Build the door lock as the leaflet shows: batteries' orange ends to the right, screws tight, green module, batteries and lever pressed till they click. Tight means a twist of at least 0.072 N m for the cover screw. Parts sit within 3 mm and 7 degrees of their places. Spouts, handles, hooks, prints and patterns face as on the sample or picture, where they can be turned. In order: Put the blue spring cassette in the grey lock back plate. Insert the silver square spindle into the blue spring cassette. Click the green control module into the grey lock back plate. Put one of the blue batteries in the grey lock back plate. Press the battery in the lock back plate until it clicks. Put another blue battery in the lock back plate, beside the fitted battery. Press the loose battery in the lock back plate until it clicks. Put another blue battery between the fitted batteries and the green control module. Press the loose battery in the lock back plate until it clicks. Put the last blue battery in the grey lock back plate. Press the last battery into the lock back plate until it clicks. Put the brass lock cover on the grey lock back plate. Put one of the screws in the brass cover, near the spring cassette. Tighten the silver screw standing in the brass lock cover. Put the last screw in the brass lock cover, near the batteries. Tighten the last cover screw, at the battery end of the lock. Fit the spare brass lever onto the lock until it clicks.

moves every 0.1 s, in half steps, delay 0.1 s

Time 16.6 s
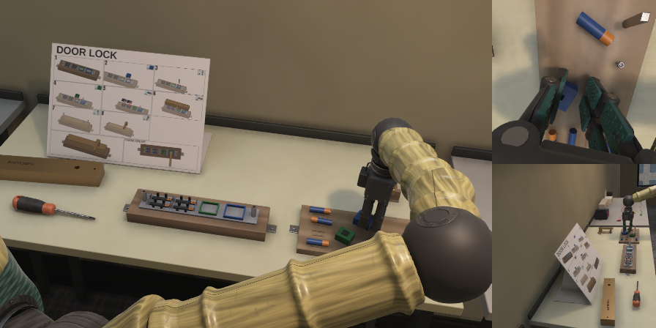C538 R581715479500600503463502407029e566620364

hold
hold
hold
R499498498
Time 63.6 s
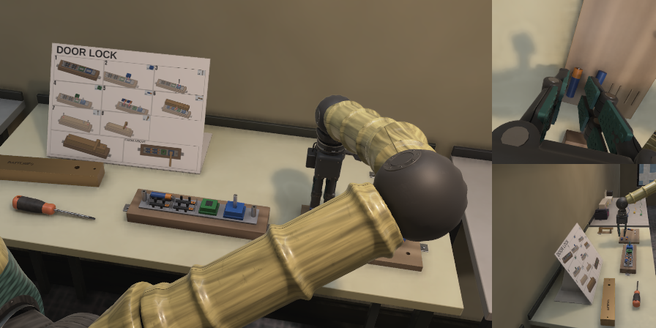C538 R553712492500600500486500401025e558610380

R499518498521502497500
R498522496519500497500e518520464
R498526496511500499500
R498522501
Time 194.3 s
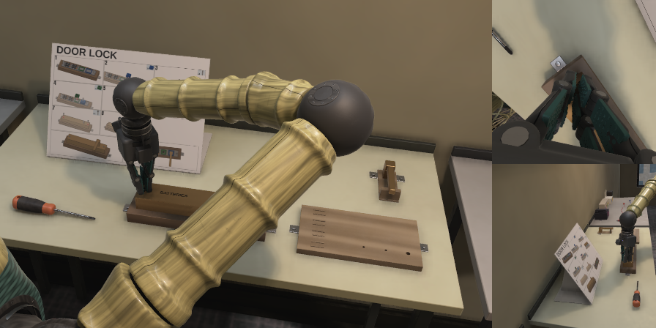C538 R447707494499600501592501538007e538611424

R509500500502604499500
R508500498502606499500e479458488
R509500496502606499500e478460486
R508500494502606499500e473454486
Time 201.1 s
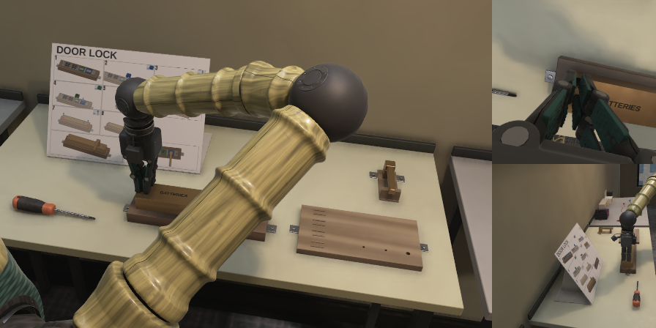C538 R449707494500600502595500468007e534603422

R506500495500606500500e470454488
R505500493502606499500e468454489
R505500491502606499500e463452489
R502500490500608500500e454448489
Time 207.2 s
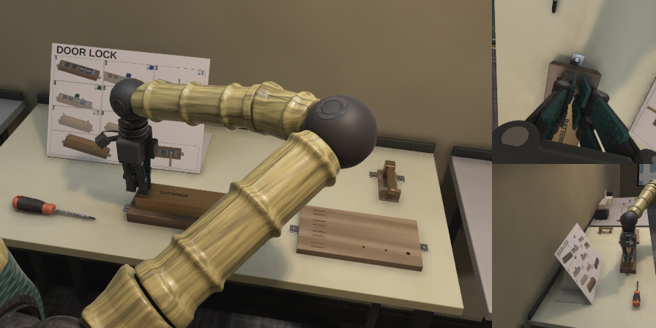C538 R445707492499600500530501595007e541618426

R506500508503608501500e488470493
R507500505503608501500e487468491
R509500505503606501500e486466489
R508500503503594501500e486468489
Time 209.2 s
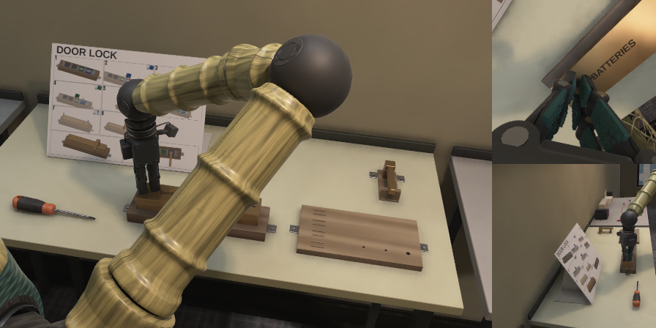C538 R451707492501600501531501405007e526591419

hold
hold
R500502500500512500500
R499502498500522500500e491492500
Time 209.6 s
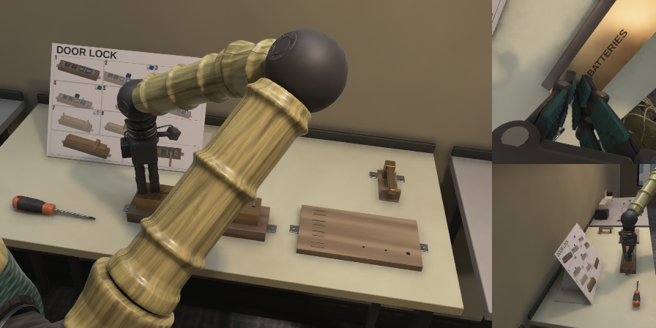C538 R451707492501600501519500402007e524589418

R499502498502522499500
R499502498500518500500
R499502498500510500500
R500502500499504498500
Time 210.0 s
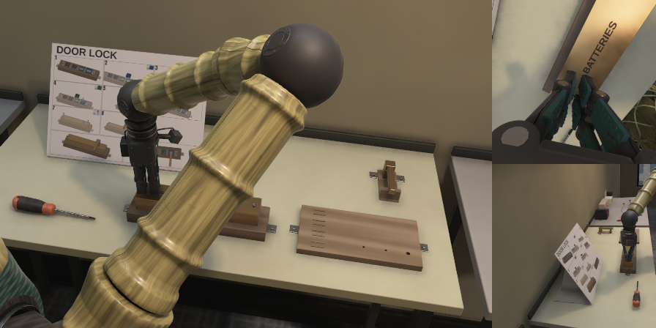C538 R451707491501600500504500400007e522586418

hold
hold
R499502498500512500500e498498501
R499502498500522500500
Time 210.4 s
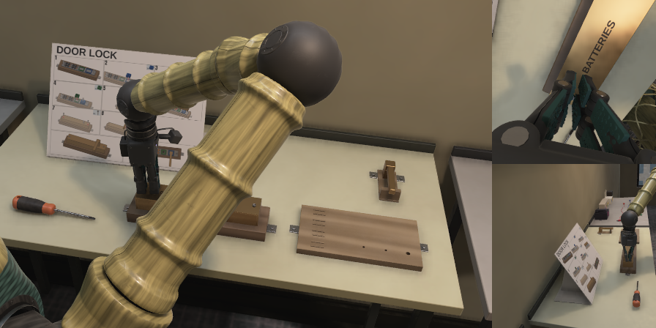C538 R451707491502600500502500400007e521586418

R499502498500522500500
R499502498500518500500
R499502498500512500500
hold
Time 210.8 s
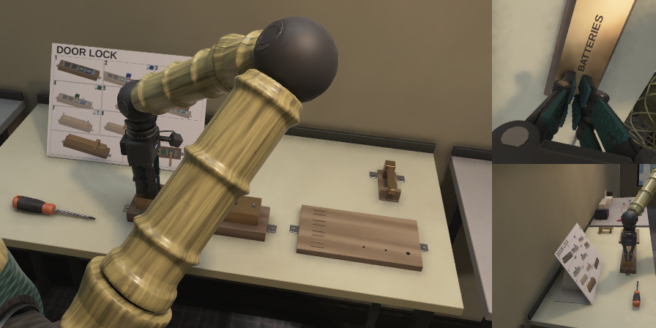C538 R451707491501600500487500401007e520584417

hold
R500500500499500498510
R498498501
hold
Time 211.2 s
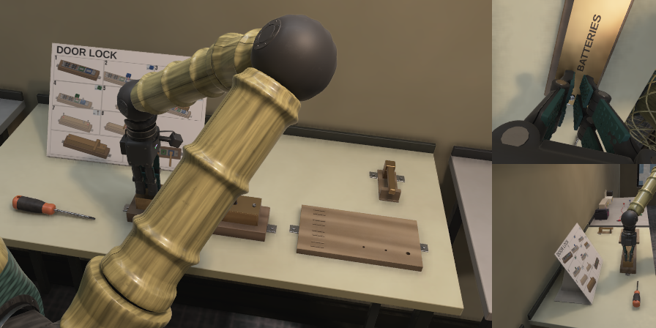C538 R451707491502600500485500401017e519584417

hold
hold
R504488500e509502491
R510478502502502499526e514500482
R531478509502510499500
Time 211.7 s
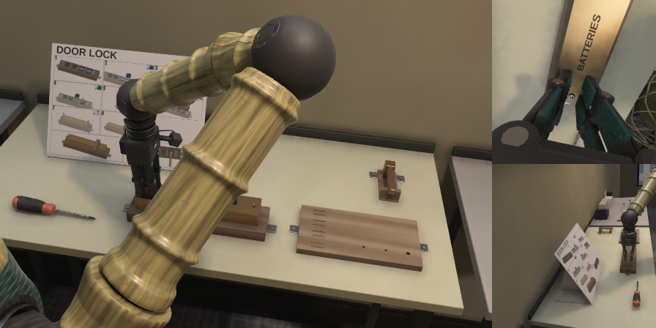C538 R451706491502600500485500401017e519584417

R554484516500516500500
R578492522500522500500e535510472
R592498524501528502500e540516472
R602502526500530500500e536516473
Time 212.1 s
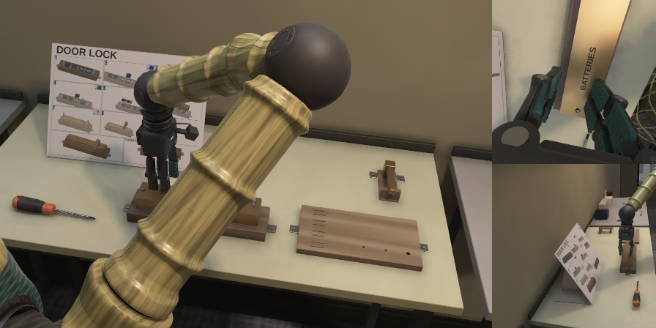C538 R462702494502600500474501403043e524584411

R603502528500530500500e531514478
R598502528502530499500e530514479
R598502528502528499500e525516483
R600502527502528499500e522518487
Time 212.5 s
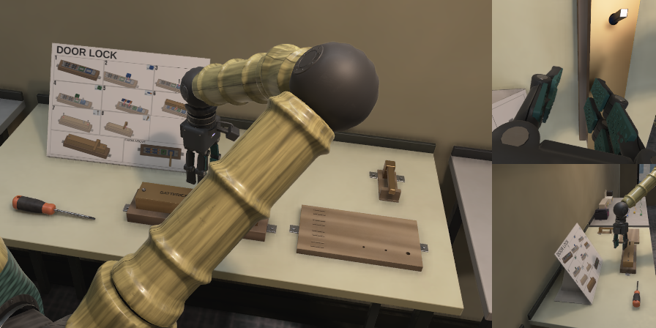C538 R485703500501600500453500412043e533588406

R601502529501530497500e522516489
R601500529499530498500e519518493
R601502529500530500500e516518497
R600502527502530499500e515518499
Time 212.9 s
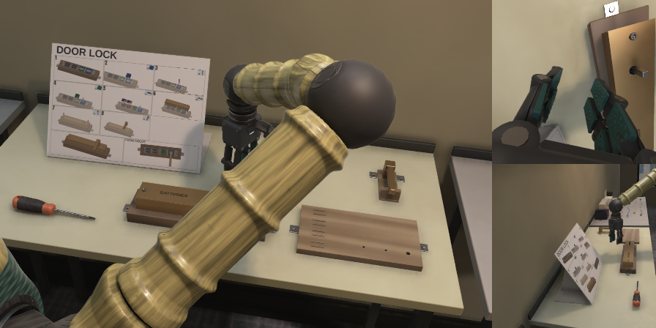C538 R507703506501600500434500425043e538593403

R600502527501528497500e514518502
R600502527501528497500e512520507
R599502529502530499500e512522510
R598502528502530499500e511522513
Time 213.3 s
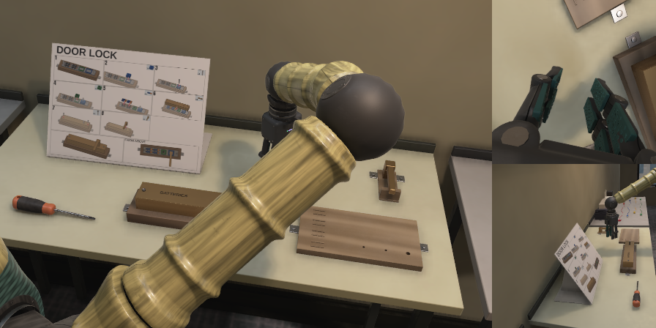C538 R530704513501600500419500441043e542597403

R600502527499530498500e509524518
R599500529501528497500e508526521
R596502529502528499500e507530523
R598502528502530499500e504532527
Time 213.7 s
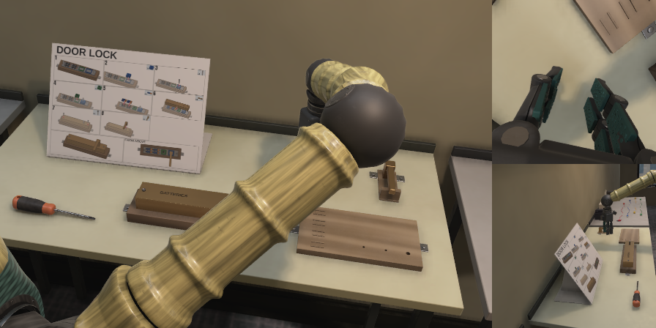C538 R552705519501600500408500461043e544603407

R600502527502530499500e502532532
R598502528500528500500e502538537
R599502529499528498500e501546542
R598502528501530497500e498548546
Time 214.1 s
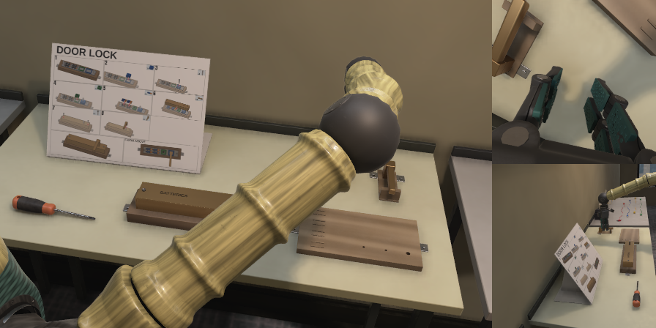C538 R575705525500600500401499483043e545611414

R594502528501528497500e494552547
R579500524502524499500
R562502521502520499500
R543504515501514497500
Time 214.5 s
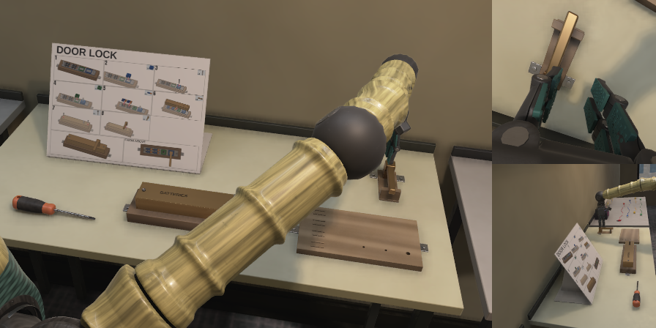C538 R596706531499600500400499504043e544623424

R528504511501508497500
R516504505501504497500
R510504502499504498500
R505502502500502500500
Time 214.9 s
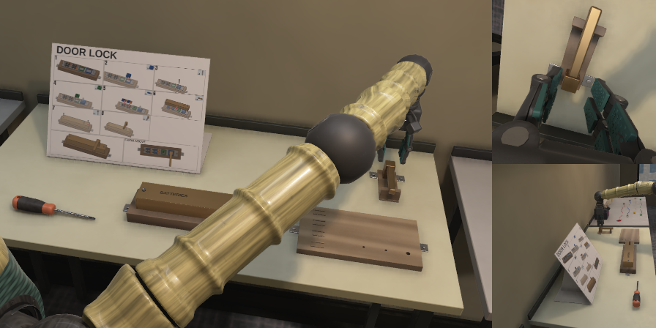C538 R603707533500600500401500512043e543630430

R499500503
hold
R497498499
R498500501
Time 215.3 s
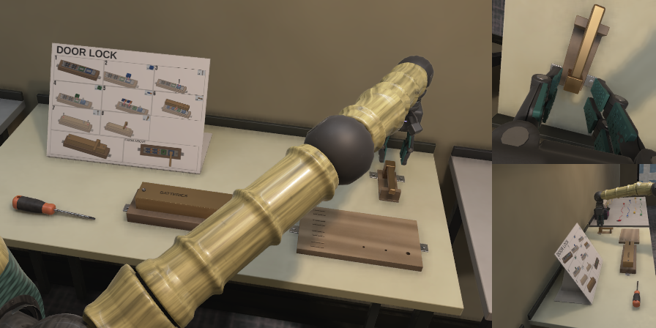C538 R604708533500600500401500513043e543631431

R501510502500502500500
R502520504
R499528503500502500500
R499530503
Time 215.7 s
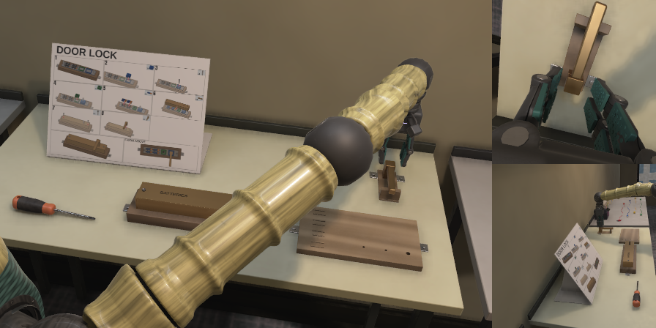C538 R604710534500600500401500514043e543633432

R500524500
R497518499
R497514499
R498510501
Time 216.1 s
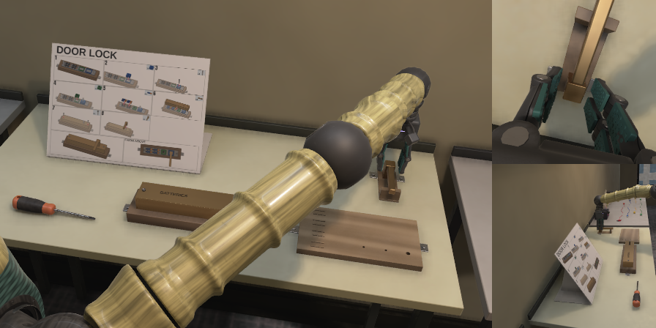C538 R604716534500600500401500514043e543635432

hold
R499500498
R499498498500500500460
R497498499500500500460
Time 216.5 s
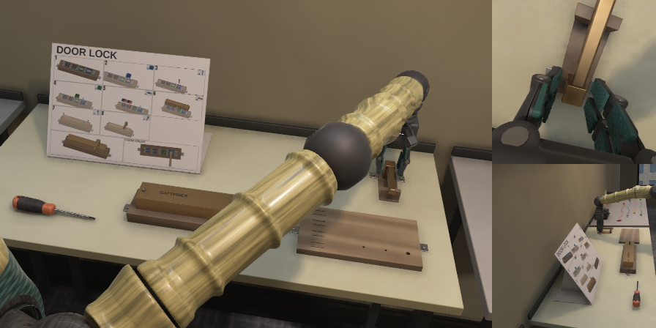C538 R604718534500600500401500514043e543636433

R498498501499500498460
R500498500499500498474
R497498499500500500500
R497498499
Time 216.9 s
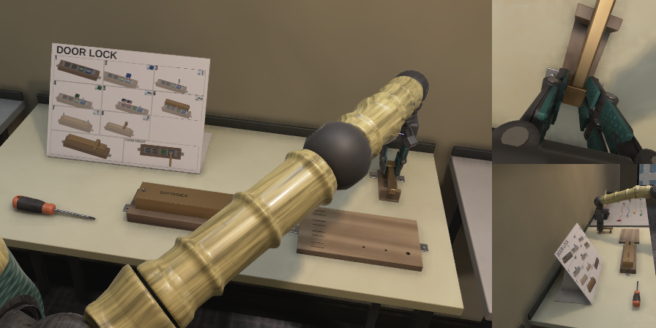C538 R604717534501600500401501514025e543635433

hold
hold
R498482501e502498495
R498462501
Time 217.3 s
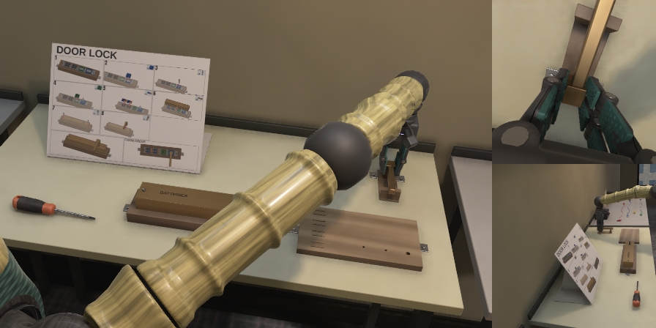C538 R604717534500600500401500514025e543635433

R496436497
R492416497
R484406495
R473408491e493446477
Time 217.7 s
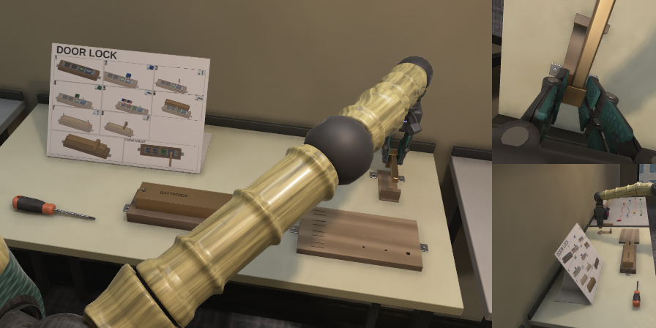C538 R604705534500600500401500514025e542630431

R455414486e496436464
R441426480e493428454
R423444475e496428446
R410460471e492424444
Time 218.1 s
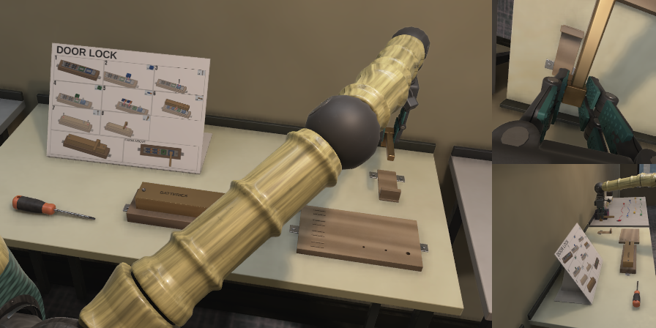C538 R595688531501600500401501514025e541616423

R402482468e476418452
R395496467e453410467
R394504465e430404481
R395506462e417406489
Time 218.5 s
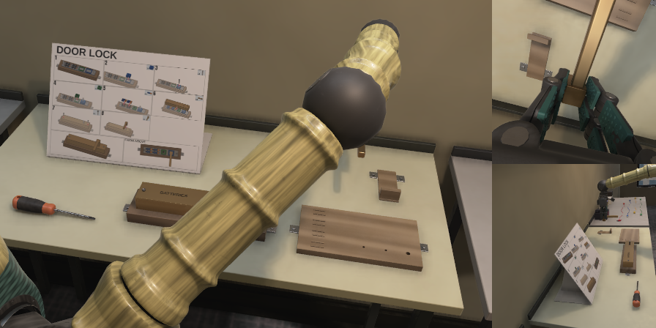C538 R574683524501600500401501514025e536597413

R398506456e413412491
R401508453e416422488
R402508450e417430485
R403508447e415436486
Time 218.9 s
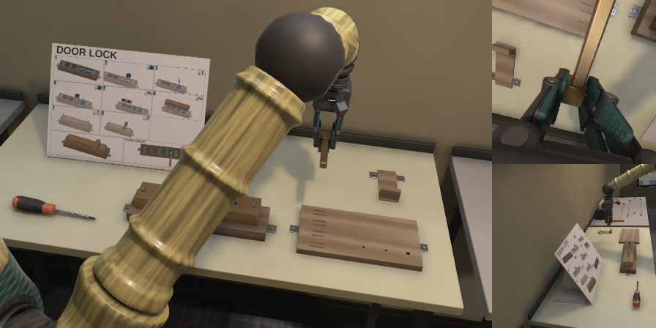C538 R552685515501600500401501514025e518578410

R406506444e402436490
R407508441e386438498
R407508438e377444500
R411508437e372452498
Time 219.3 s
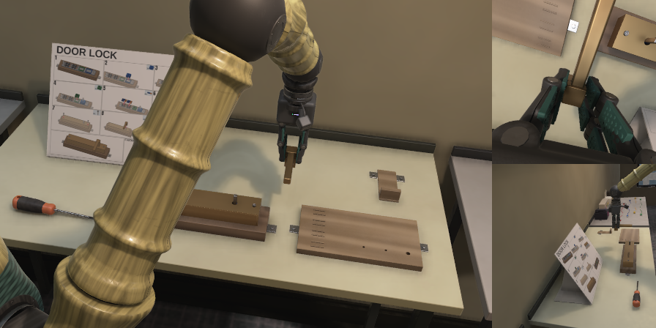C538 R531687502500600500401500515025e496563407

R415508435e370460499
R416508437e372470498
R426506445e386480498
R440506456e402488501
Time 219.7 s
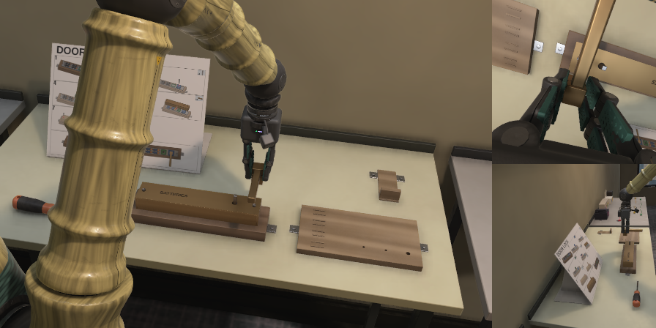C538 R512690488501600500401501515025e468554406

R457506467e423496507
R470508479e442502508
R483510488e463504511
R494508496e478506513
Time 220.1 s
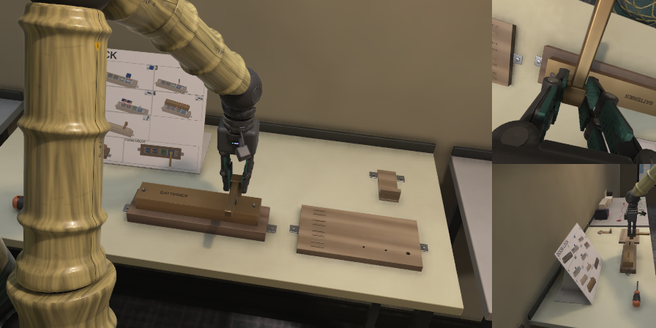C538 R502691480501600500401501515025e450553407

R497506499e489504510
Re497502504
hold
hold
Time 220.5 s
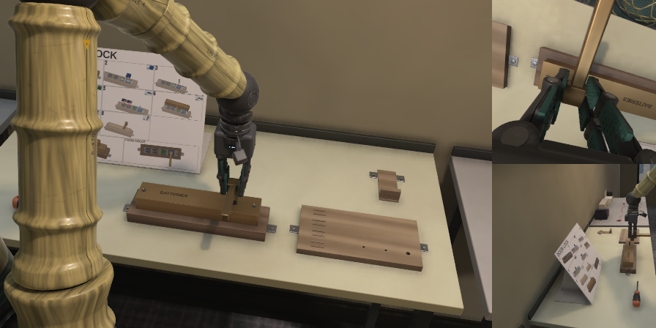C538 R501693480500600500401500515025e447553409

R504498507
R505498515
R504502518500498500500
R503504514
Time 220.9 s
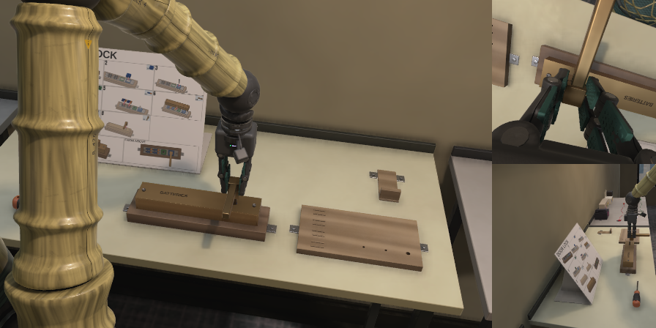C538 R501693481500600500401500515025e447554410

R502510508
R501516502
R500518500
R499518498
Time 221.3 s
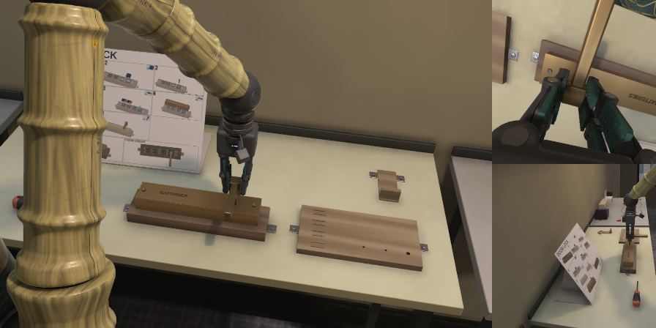C538 R502695483500600500401500514025e449555413

R499518498
R498518501
R498520501
R500520500
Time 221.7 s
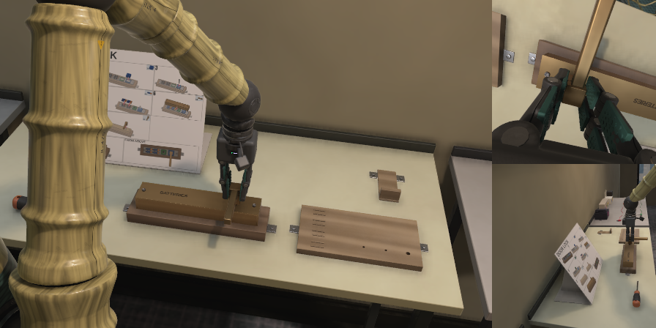C538 R502700483500600500401500514025e450557415

R501518497
R501520497
hold
R501522497
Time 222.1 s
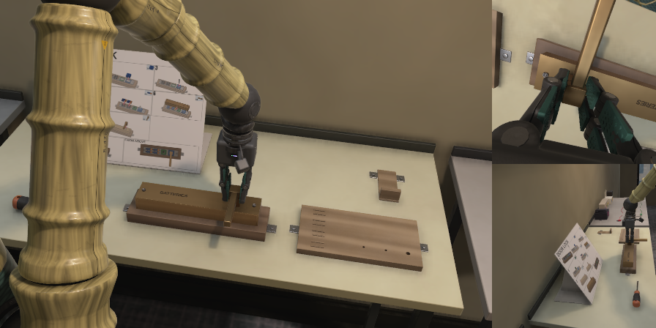C538 R502701484500600500401500514025e451557417

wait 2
R500514496
R500508496
R500502496
R500500496500500500518
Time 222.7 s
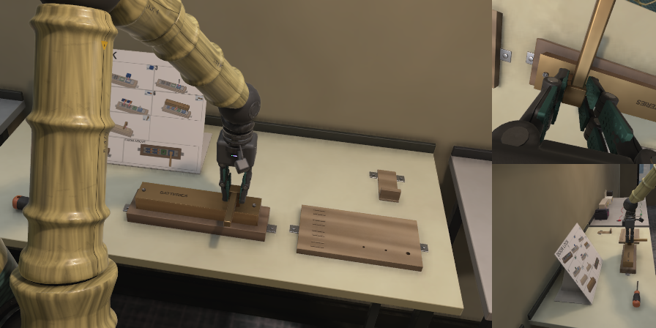C538 R502701484500600500401500514025e451557416

hold
R500498500
hold
hold
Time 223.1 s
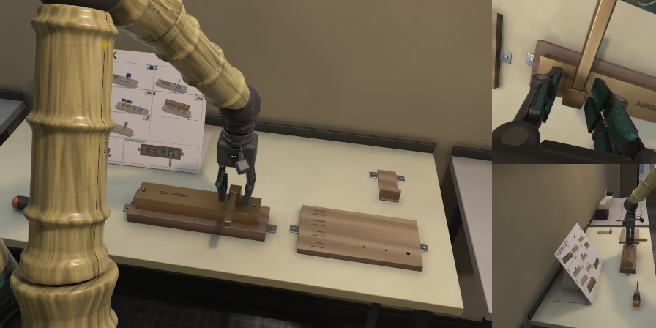C538 R502701483500600500401500514044e451557416

hold
R499484498
R499464498e489488477
R500440496e482480464
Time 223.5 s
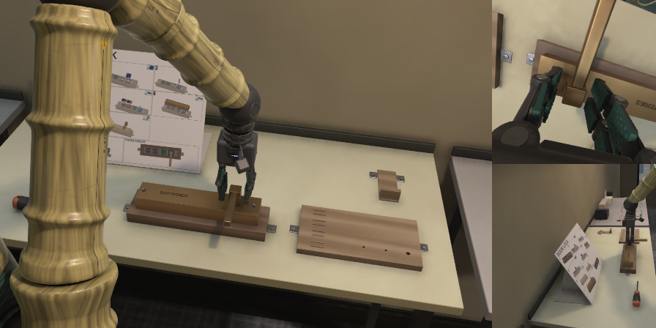C538 R502700483500600500401500514044e450557415

R505424491500500500536e478476455
R516422479e485474447
R527430464e497476444
R533446455e504478449
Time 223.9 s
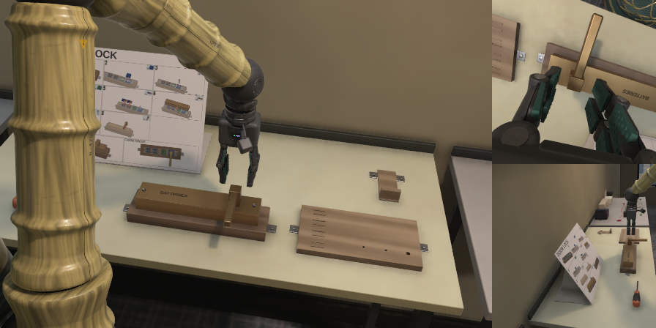C538 R504685481500600500401500514055e446552406

R535462454e508482456
R527474464
R516484474e488496488
R512488483e477500502
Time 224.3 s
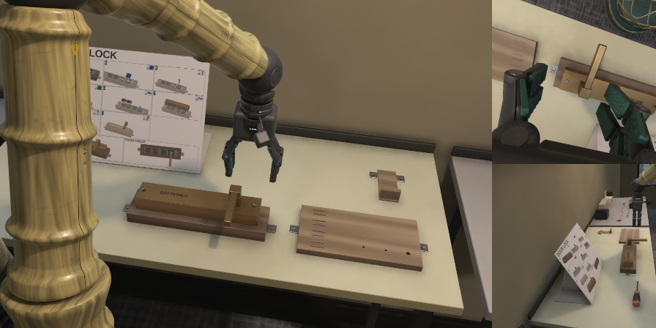C538 R511676472500600500401500514080e448548396

R506492490e479502508
Re487502506
R502500499
hold
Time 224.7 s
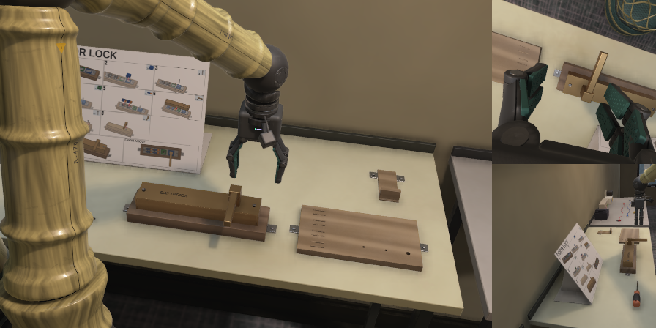C538 R512674469500600500401500514080e444548396

hold
hold
hold
hold
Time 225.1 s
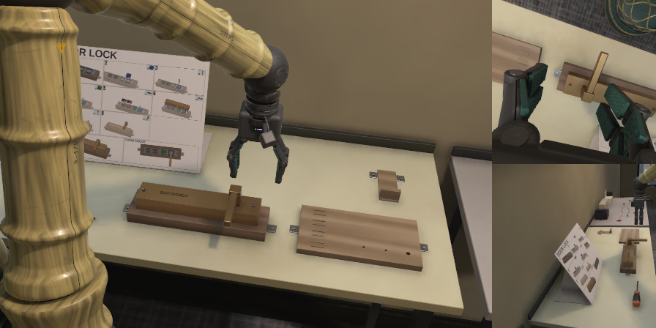C538 R513674469500600500401500514080e444548396

hold
hold
hold
hold
